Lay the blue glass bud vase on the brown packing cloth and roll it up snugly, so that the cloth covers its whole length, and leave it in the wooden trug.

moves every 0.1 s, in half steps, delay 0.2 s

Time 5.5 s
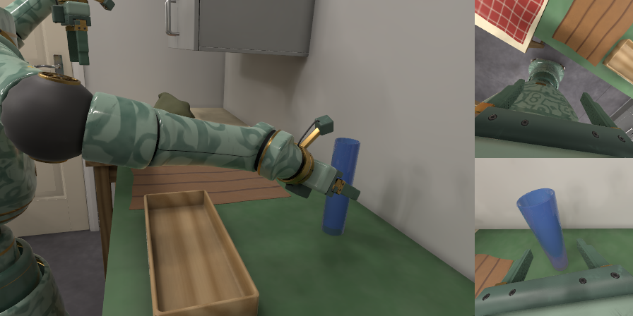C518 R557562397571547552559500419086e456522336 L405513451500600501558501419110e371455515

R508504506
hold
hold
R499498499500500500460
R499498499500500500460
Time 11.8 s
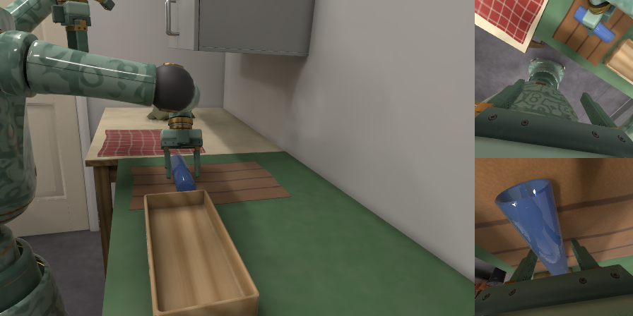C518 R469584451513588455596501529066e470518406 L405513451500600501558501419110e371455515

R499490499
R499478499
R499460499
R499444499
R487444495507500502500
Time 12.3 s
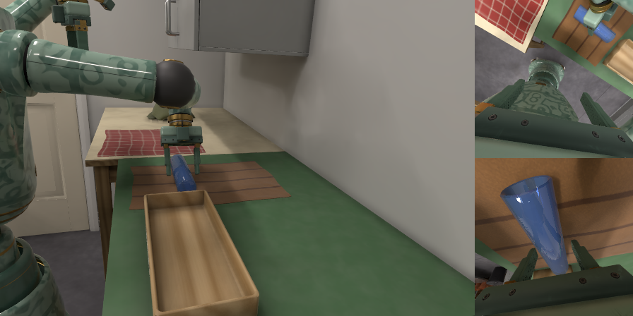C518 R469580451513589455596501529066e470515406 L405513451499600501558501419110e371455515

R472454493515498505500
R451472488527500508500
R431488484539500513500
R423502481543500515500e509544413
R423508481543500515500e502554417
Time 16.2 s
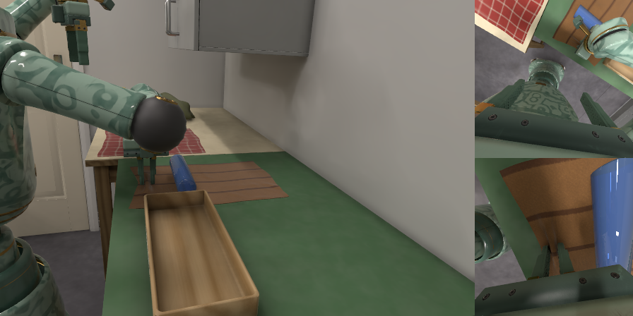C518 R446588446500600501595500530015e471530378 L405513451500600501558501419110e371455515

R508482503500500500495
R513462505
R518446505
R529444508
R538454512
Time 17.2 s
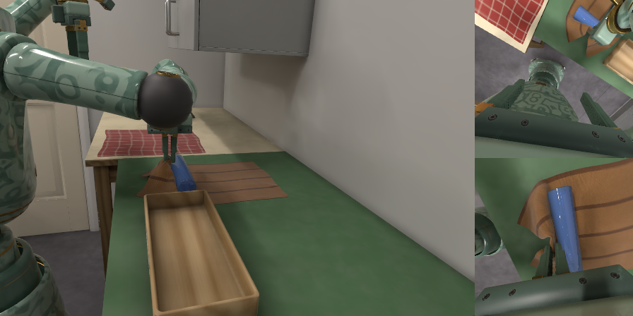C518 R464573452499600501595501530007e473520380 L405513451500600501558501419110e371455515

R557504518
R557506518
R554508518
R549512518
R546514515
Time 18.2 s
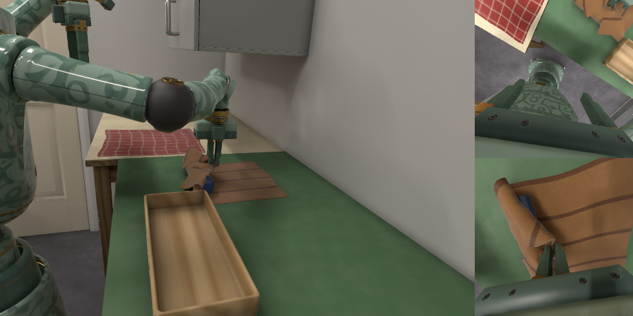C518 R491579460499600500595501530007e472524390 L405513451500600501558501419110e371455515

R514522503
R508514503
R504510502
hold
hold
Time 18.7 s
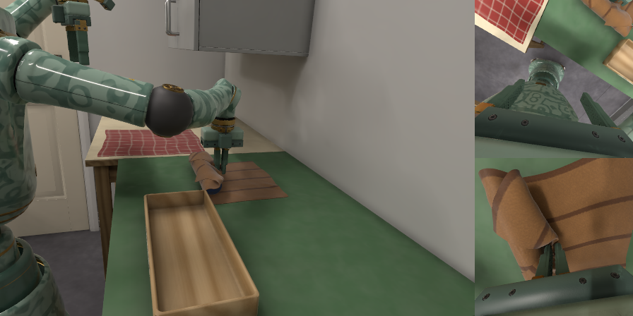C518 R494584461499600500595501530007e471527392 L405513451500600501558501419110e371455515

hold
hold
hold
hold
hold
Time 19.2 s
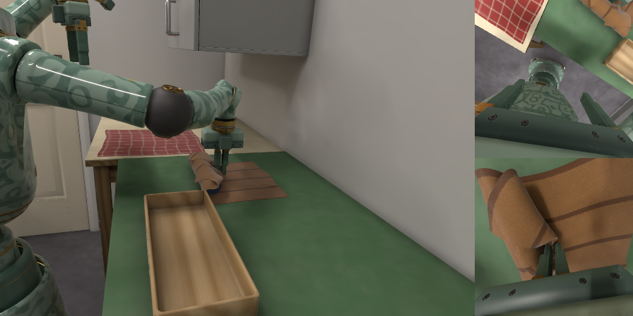C518 R494584461499600501595501530007e471527392 L405513451499600501558501419110e371455515

R499498499501500499509
hold
R499500501
R499500501
hold
R499490499
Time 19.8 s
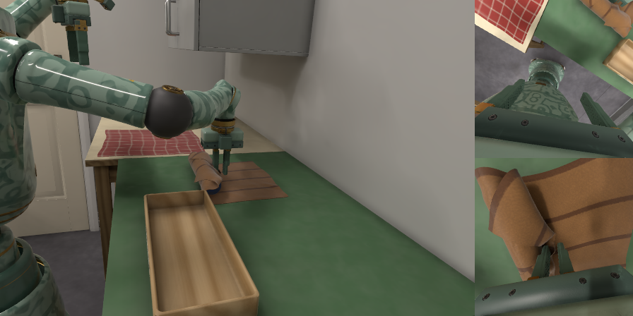C518 R494584461500600501595500530016e471527392 L405513451499600501558501419110e371455515

R499478499
R500462500499500499500
R497446500500500494500
R497444500505500485500
R499452499508500473500
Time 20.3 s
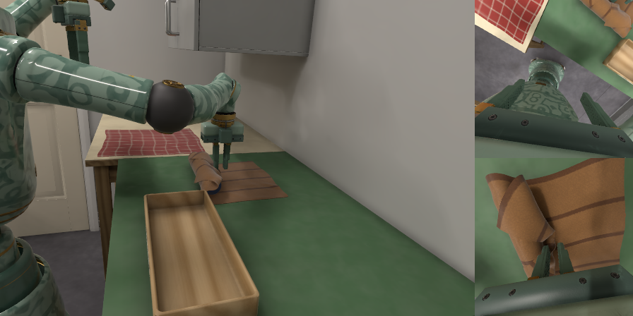C518 R494577461502600501595498530016e472523391 L405513451499600501558501419110e371455515

R501464499512502462500
R501472499515502454500
R499476501516500450500e498512469
R497476500516500447500
R499476499516500447500
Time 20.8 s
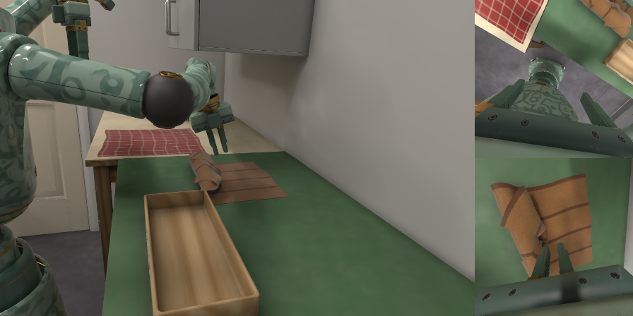C518 R494566461543589513585455527016e473522382 L405513451499600500558501419110e371455515

R499478499518500448500
R497484500516502450500
R497486500516502447500
R497488500516500447500
R496490498518500448500
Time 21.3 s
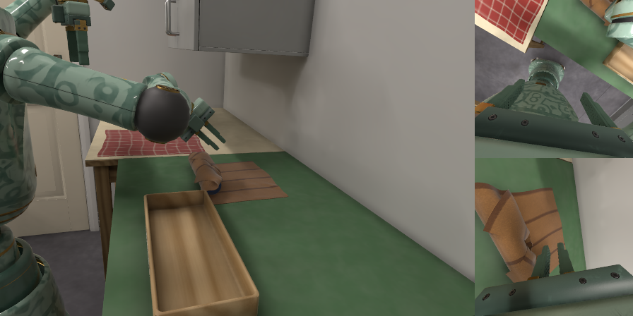C518 R494562461577559523557419517016e471528379 L405513451499600500558501419110e371455515

R494490500516500450500
R493488498515500451500e490532509
R494488497513500461500e491522508
R496492498510500472500e493516507
R496496498505500485500
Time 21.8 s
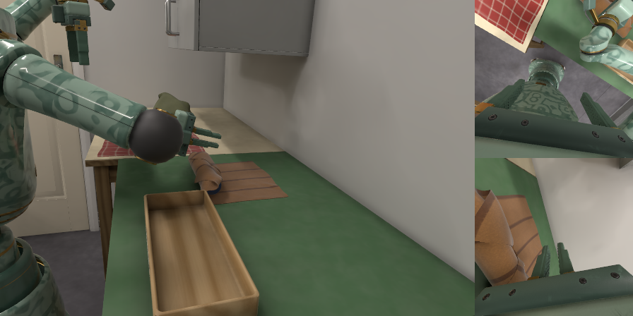C518 R492559461594517530516401505016e469536379 L405513451499600501558501419110e371455515

hold
hold
R500498500500502500540
R500502500500502500540
R500508500500500500540
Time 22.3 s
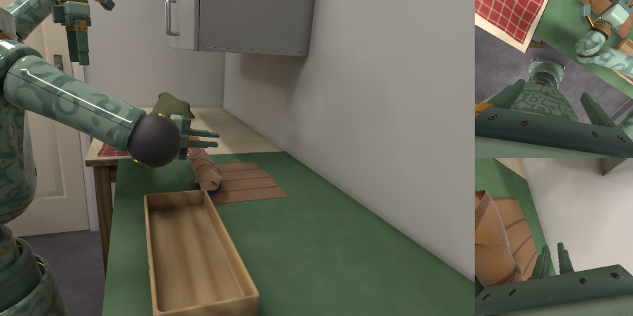C518 R492558461595509529509400503026e468538380 L405513451499600501558501419110e371455515

R500510500500500500529
R500510500
R500510500
R499510499
R499510499
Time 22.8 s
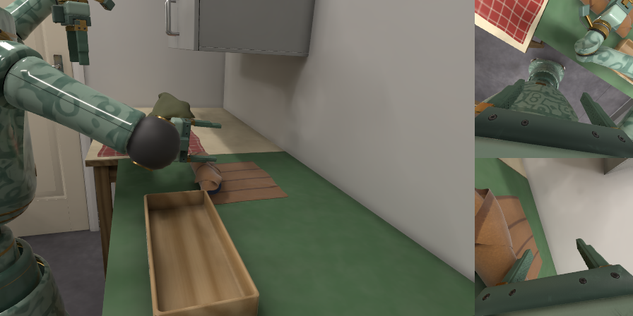C518 R492561461595509529509400503085e467539381 L405513451499600501558501419110e371455515

R499510499
R500498500
R500498500
hold
hold
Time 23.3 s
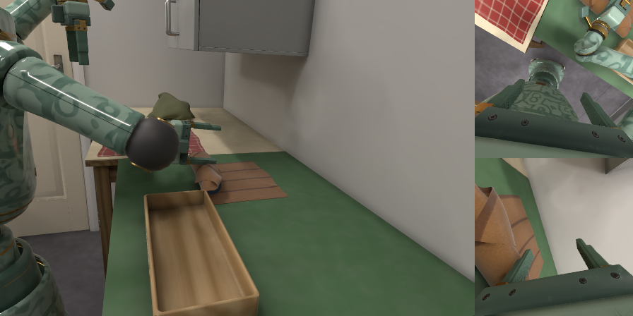C518 R492562461595509529509400503084e467540380 L405513451499600501558501419110e371455515

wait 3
R497502500
R500504500
R514504503
R531504510
R547506516
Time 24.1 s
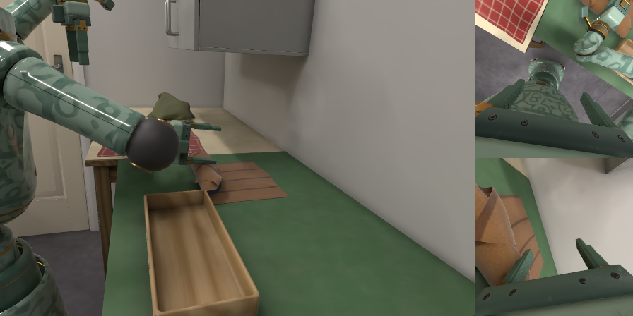C518 R492562461595509529509400503083e467539381 L405513451500600501558501419110e371455515

R559506519
R566506521e512468513
R567508523e511470517
R568510521e508476517
R570512523
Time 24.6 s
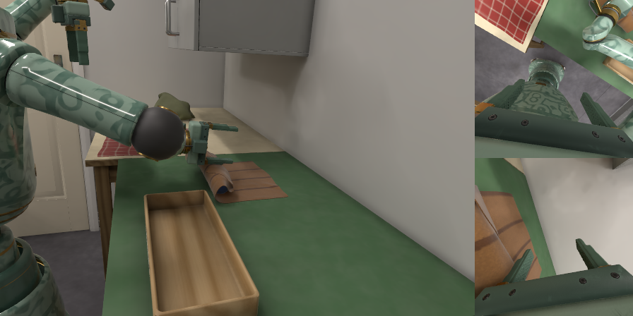C518 R507563465595509529509400502083e470532384 L404513451500600501558501419110e371455515

R568512521
R566512518
R560510518
R553510516500498497500e500490527
R542506513
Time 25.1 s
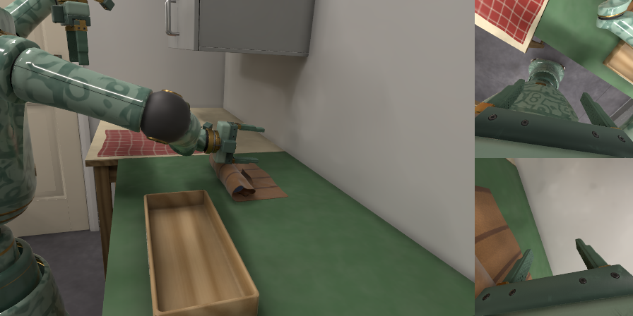C518 R525564471595511529510401503083e471529390 L404513451500600501558501419110e371455515

R529504508
R517504504
hold
hold
hold
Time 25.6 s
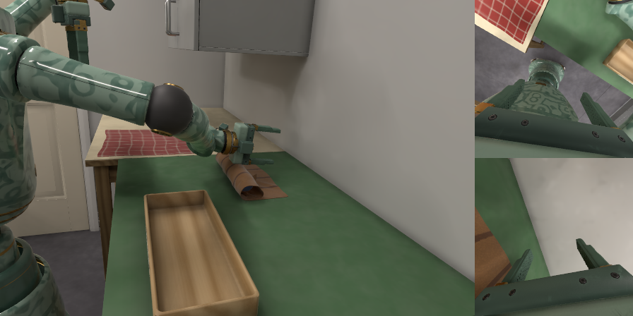C518 R534565474595511529510401503085e471527394 L405513451500600501558501419110e371455515

R499496499
R496490498
R487480495
R473472492
R453474484
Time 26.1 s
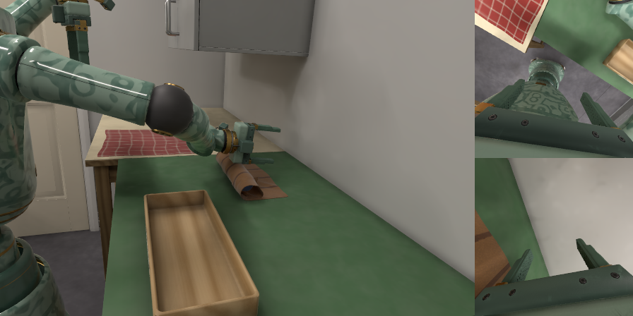C518 R533563473595510530510401503085e471526392 L405513451499600501558501419110e371455515

R432482479e501502472
R427492477e500508476
R434498479
R454510485
R473518492
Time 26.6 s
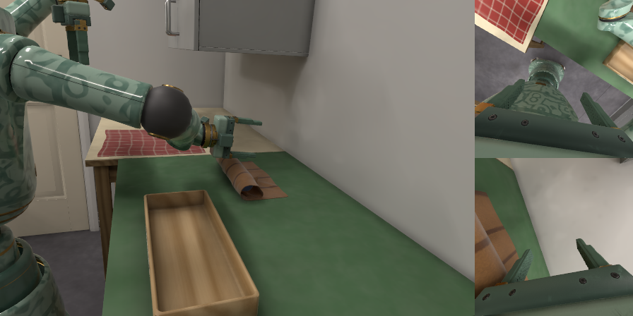C518 R515559468595510530509400503085e471528385 L405513451499600500558501419110e371455515

R489518497
R497512500
R500508500
hold
R508508503
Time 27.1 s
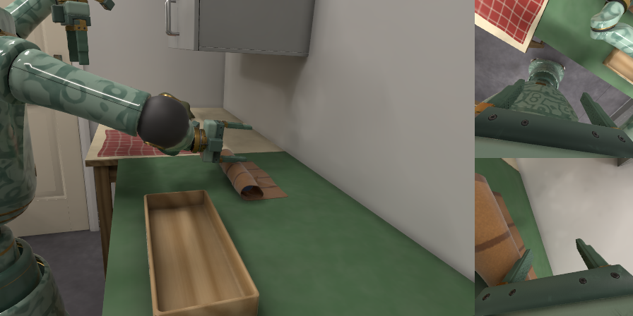C518 R513562467595509530508400503083e471530385 L404513451500600501558501419110e371455515

R522508507
R541510512
R556512519e503486524
R566512521e503484530
R568512521e500488533
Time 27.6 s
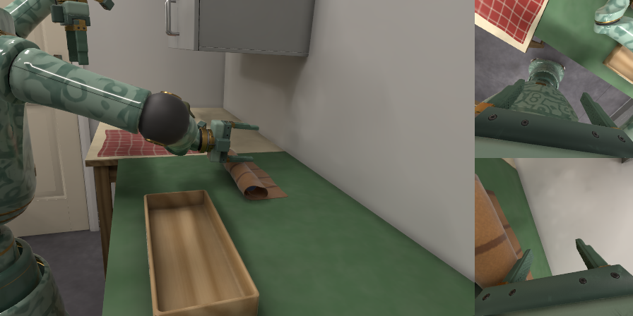C518 R521562470595509529508400503082e471528388 L404513451500600501558501419110e371455515

R570516523e497494535
R570518523e495498539
R570518523
R570516523
R566516521
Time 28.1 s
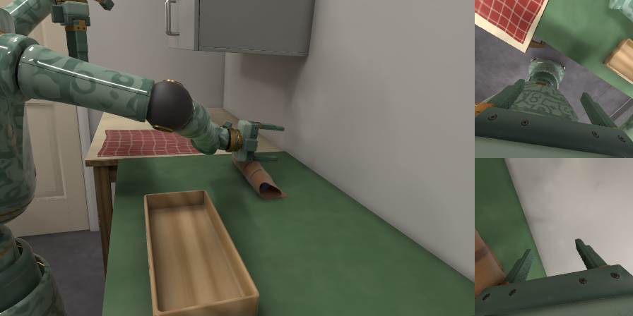C518 R541563476595510529510401503082e471525398 L404513451500600501558501419110e371455515

R559514519
R545510513
R529508508
R514506503
hold
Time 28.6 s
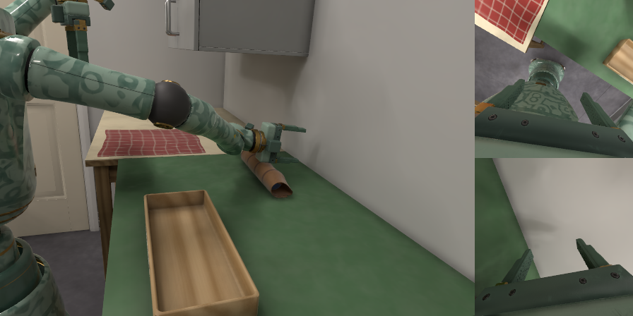C518 R555564480595511529511401504085e467527409 L404513451500600501558501419110e371455515

R500506500
hold
hold
R499498499504500496493
R497490500503500497500
R489480497501500504500
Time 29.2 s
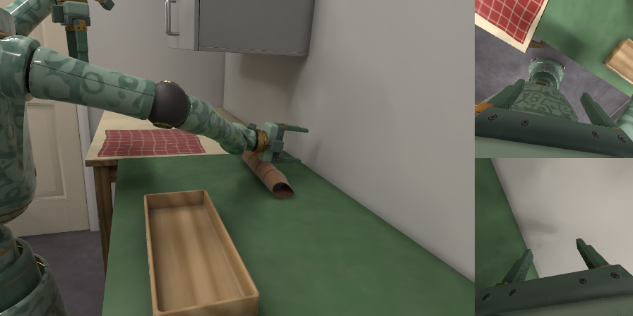C518 R555564480595512530511401504084e467527409 L404513451500600501558501419110e371455515

R473470492497500514500e520458465
R458474484490500531500e523440454
R447486481485500543500e520438454
R444500483484500550500
R445512485482500554500
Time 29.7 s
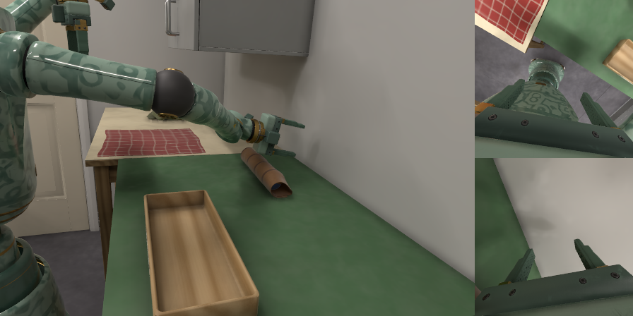C518 R547560477590533528532406509078e472516400 L405513451500600501558501419110e371455515

R448520485482500554500
R451524485482498554500
R453526484482498554500
R451526485482500554500
R451522485484500553500
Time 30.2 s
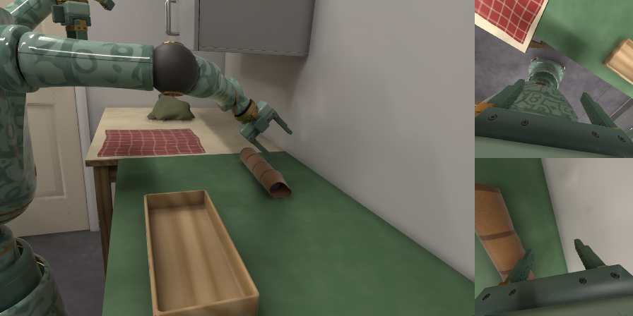C518 R533565473562576519573435522078e473508397 L405513451499600501558501419110e371455515

R452518487485500549500
R464514490488498538500
R476508495493498525500
R489504497495500513500
hold
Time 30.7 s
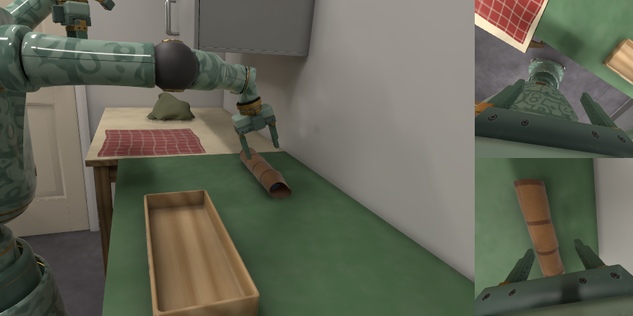C518 R523570470529595510591469528078e471508403 L405513451500600501558501419110e371455515

hold
hold
R496508498500502500497
R493518498499504501497
R494530497499504501500
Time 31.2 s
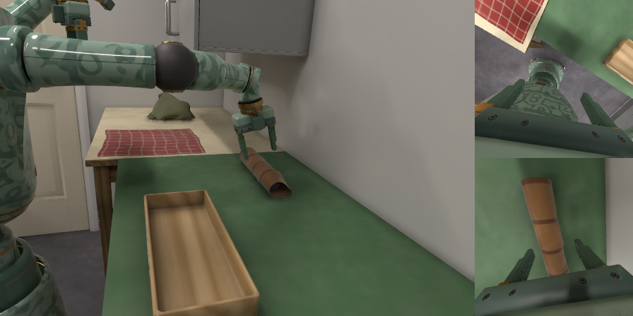C518 R522570470526596509592472528077e471509404 L405513451499600501558501419110e371455515

R499538499499504501500
R503542500
R507538502
R507530502
R504518502
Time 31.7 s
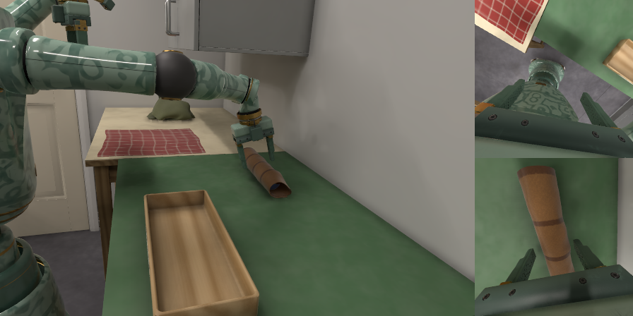C518 R522580470525597507593474526075e470514407 L405513451499600501558501419110e371455515

R501508501
hold
hold
hold
R499498499500500500466
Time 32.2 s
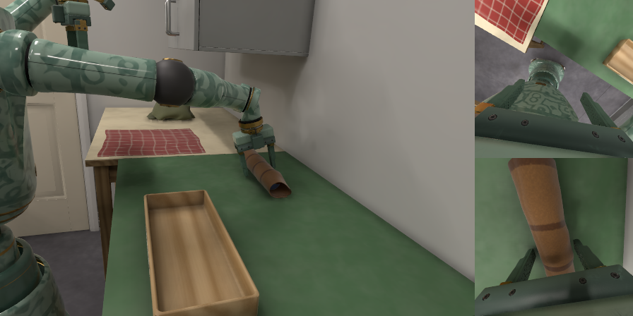C518 R523584470525597507593474526075e469516408 L405513451500600501558501419110e371455515

hold
hold
hold
R500494500
R500482500e501482499
R499460499
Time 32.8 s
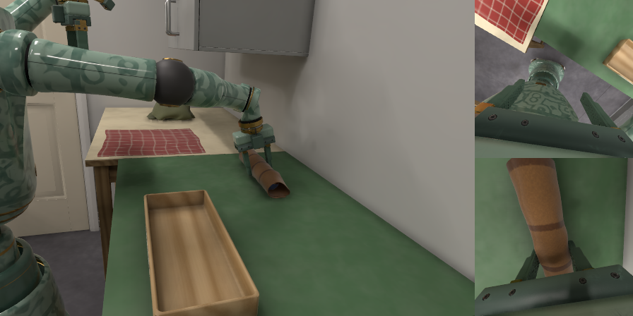C518 R523584470525597507593474526052e469516408 L405513451499600501558501419110e371455515

R499434499
R499418499
R497416497
R492426483
R489442461
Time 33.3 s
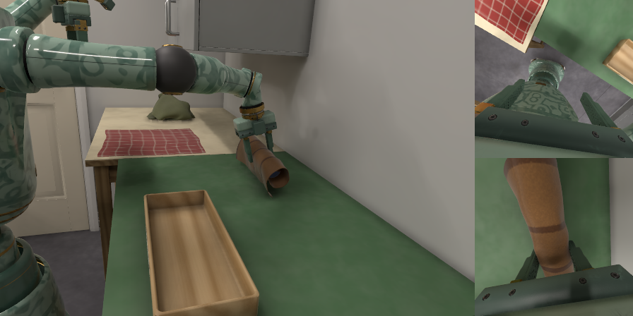C518 R523569470525597507593474526052e471507405 L405513451499600501558501419110e371455515

R483462434
R475480411500498500500
R472490398e505484384
R469496393e496488387
R469496393499498501500e489498391
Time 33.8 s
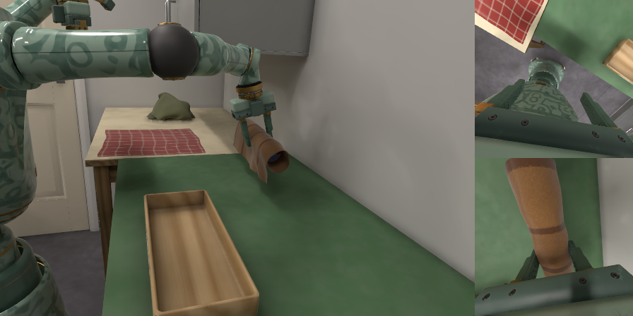C518 R519558454526596508593473526052e474500382 L405513451499600500558501419110e371455515

R469496393e482504394
R471498391499498501500e473506397
R469496393e465504399
R469496393
R469496393499498501500
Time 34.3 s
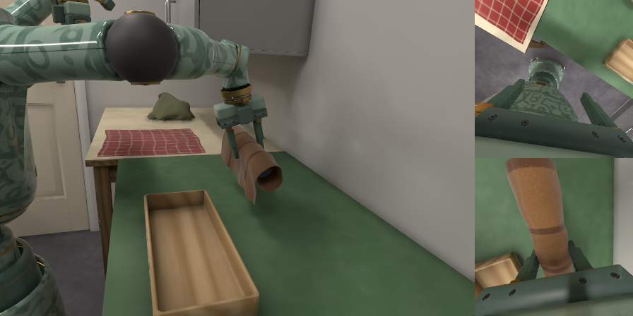C518 R511558425525596508592473528052e467501352 L405513451499600500558501419110e371455515

R472498393
R471496394
R471496394499498499500
R471496394
R474504404499498501500
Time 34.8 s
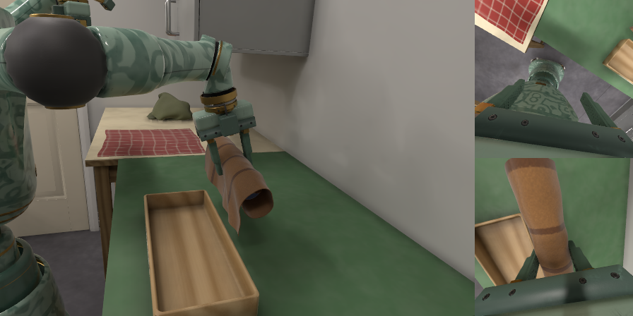C518 R501557394525596509592473529052e450507327 L405513451499600500558501419110e371455515

R479516424499498501500
R487532450
R494546476
R498546491
R499534499
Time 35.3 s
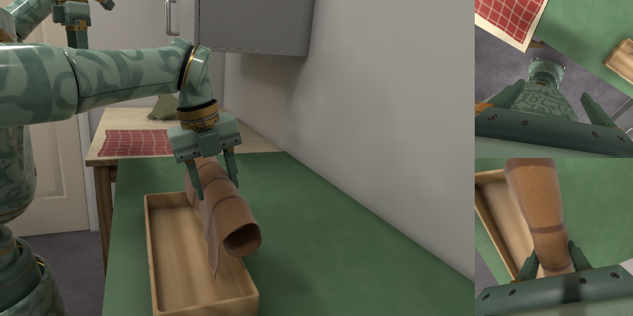C518 R496564376524597509592474530052e436511317 L405513451499600501558501419110e371455515

R499518501e499506501
Re499506501
hold
R499496499
hold
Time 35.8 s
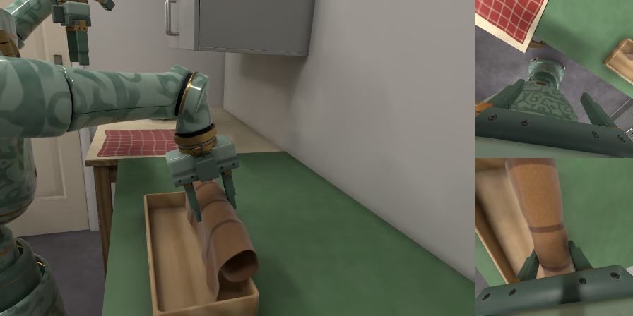C518 R496569376524597509592474530052e436512317 L405513451500600501558501419110e371455515

hold
hold
hold
hold
hold
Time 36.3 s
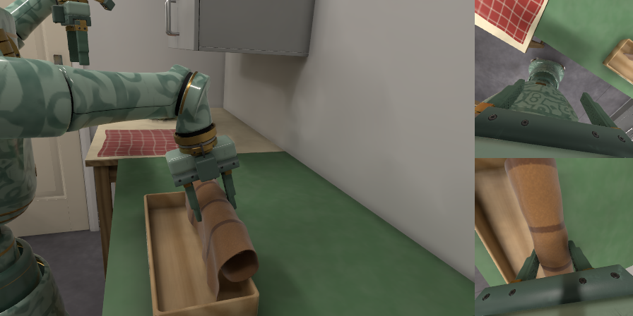C518 R496570376524597509592474530052e436512317 L405513451499600501558501419110e371455515

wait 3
R497502500
R493508498
R487514495
R483520494
R478522493497500503500
R473522492495500507500
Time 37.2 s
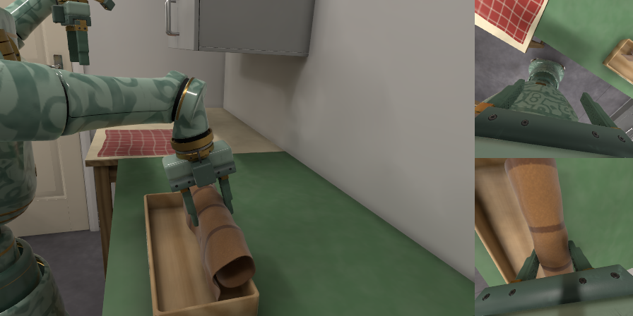C518 R494573375524597509592474530052e435512316 L405513451499600501558501419110e371455515

R471520489495500513500
R471516489494498520500
R472514490492498524500
R473512492491500522500
R479506492492500518500
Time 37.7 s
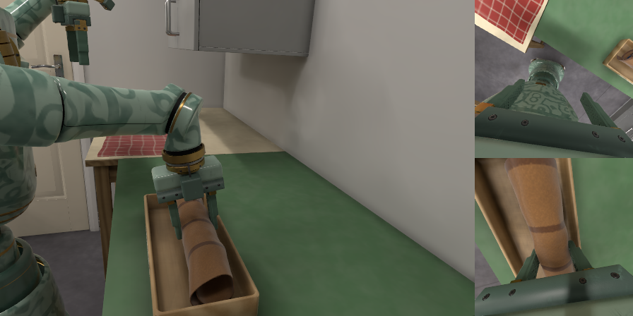C518 R487579373510599504594489532052e436511316 L405513451499600501558501419110e371455515

R486502494495500513500
R493500498497500506500
hold
hold
hold
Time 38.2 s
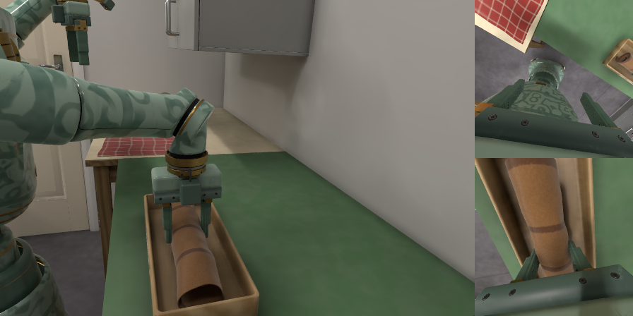C518 R484581372500600500595500532052e438511318 L405513451499600501558501419110e371455515

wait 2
R500502500
R500508500
R497510500
R497508500
R497508500
R499496499
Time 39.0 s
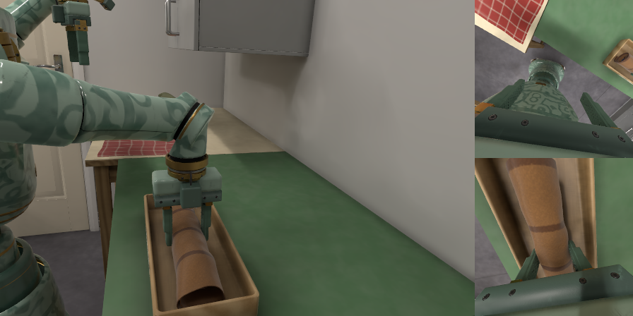C518 R484583372501600500595500532052e439511318 L405513451499600501558501419110e371455515

hold
hold
R499498501
hold
hold
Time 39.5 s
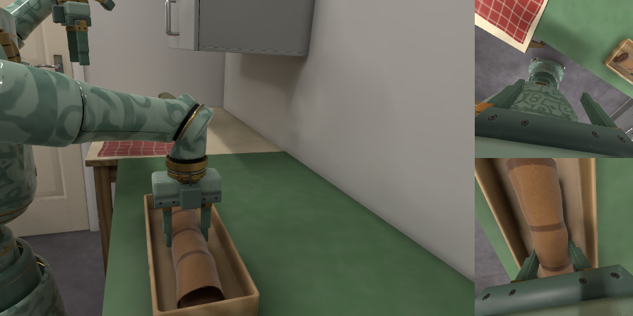C518 R484582372500600500595500532052e439511318 L405513451499600501558501419110e371455515

R500500500500500500517
hold
hold
hold
R499496499
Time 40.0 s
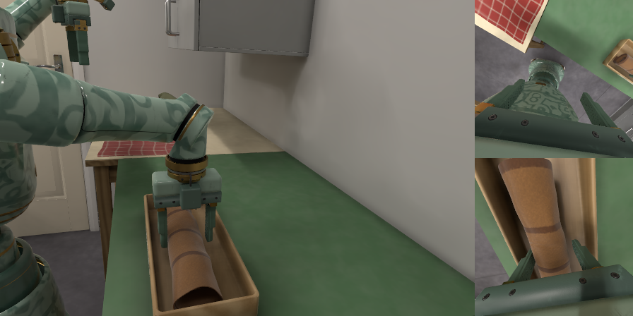C518 R484583372500600499595500532069e439511318 L405513451500600501558501419110e371455515

R497488500
R499478501
R500464500
R499450499
R499438499
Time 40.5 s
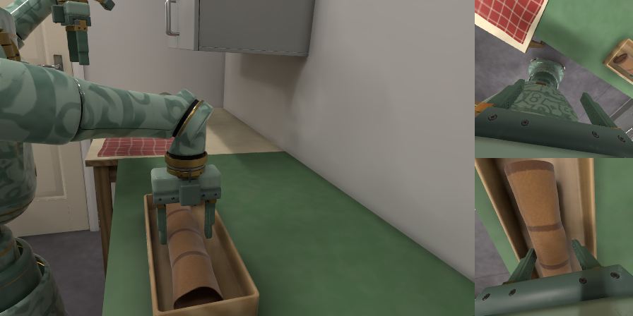C518 R484578372500600500595500532069e438511317 L405513451499600501558501419110e371455515

R500428500
R500422500
R500424500
R499442499
R500464500
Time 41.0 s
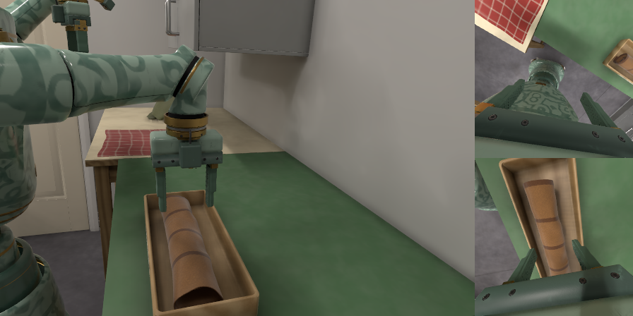C518 R484561372501600500595499532069e437509317 L405513451499600501558501419110e371455515

R500482500
hold
hold
hold
hold
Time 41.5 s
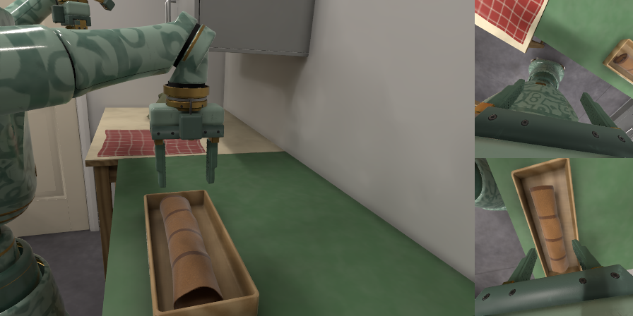C518 R484554372500600500595500532069e437509317 L405513451499600501558501419110e371455515

hold
R499500501
hold
hold
R500500500
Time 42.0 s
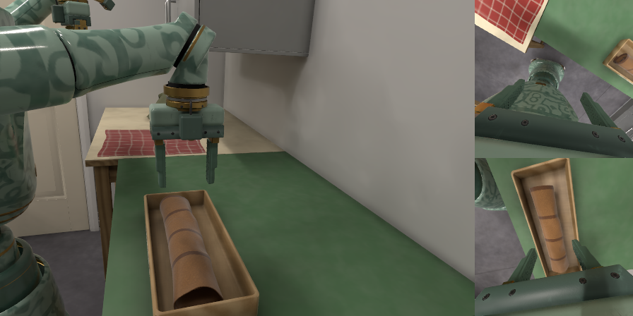C518 R484554372500600500595500532069e438509317 L405513451499600501558501419110e371455515

hold
